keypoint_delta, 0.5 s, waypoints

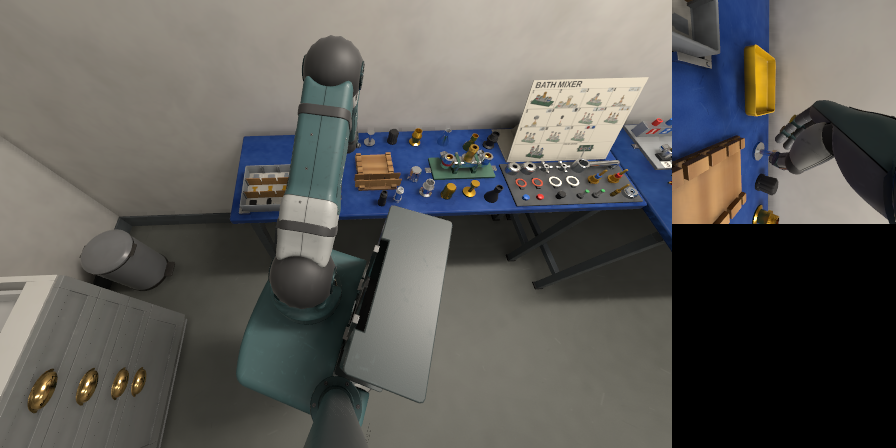R 78 743 746, 56 76 33, -50 0 86, 17, tips 15 34 124, 21 65 126, 3 65 125. Base. Head -71 62. Camera 856, 0 88 47, 100 0 0

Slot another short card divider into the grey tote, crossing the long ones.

R500500500497500504501500496t500500500i500500500m500500500 B608490394 E501500
